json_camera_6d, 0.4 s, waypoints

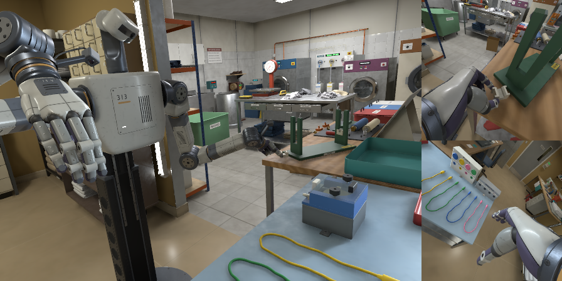R -206 35 403, 8 96 25, 73 11 -67, 96, tips 15 -12 123, 21 106 124, 4 106 125, -13 107 122, -28 104 102. L 343 66 1258, 77 62 15, -3 26 -96, 10, tips 14 -27 124, 17 -62 125, 6 -44 70, -10 -40 61, -21 -40 55. Base. Camera 444, -8 -96 -26
{"right": {"position": [-0.206, 0.035, 0.403], "rotation": [0.673, -0.243, 0.699, 0.735, 0.113, -0.669], "gripper": 0.096, "thumb": [0.015, -0.012, 0.123], "index": [0.021, 0.106, 0.124], "middle": [0.004, 0.106, 0.125], "ring": [-0.013, 0.107, 0.122], "little": [-0.028, 0.104, 0.102]}, "left": {"position": [0.343, 0.066, 1.258], "rotation": [0.638, -0.738, -0.219, -0.025, 0.264, -0.964], "gripper": 0.010, "thumb": [0.014, -0.027, 0.124], "index": [0.017, -0.062, 0.125], "middle": [0.006, -0.044, 0.070], "ring": [-0.010, -0.040, 0.061], "little": [-0.021, -0.040, 0.055]}, "base": [0.000, 0.000, 0.000]}

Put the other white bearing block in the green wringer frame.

{"right": {"position": [-0.206, 0.035, 0.403], "rotation": [0.673, -0.243, 0.699, 0.735, 0.113, -0.669], "gripper": 0.096, "thumb": [0.015, -0.012, 0.123], "index": [0.021, 0.106, 0.124], "middle": [0.004, 0.106, 0.125], "ring": [-0.013, 0.107, 0.122], "little": [-0.028, 0.104, 0.102]}, "left": {"position": [0.340, 0.043, 1.252], "rotation": [0.638, -0.738, -0.219, -0.025, 0.264, -0.964], "gripper": 0.000, "thumb": [0.017, -0.048, 0.117], "index": [0.019, -0.042, 0.117], "middle": [0.006, -0.044, 0.066], "ring": [-0.009, -0.041, 0.057], "little": [-0.021, -0.040, 0.052]}, "base": [0.000, 0.000, 0.000]}
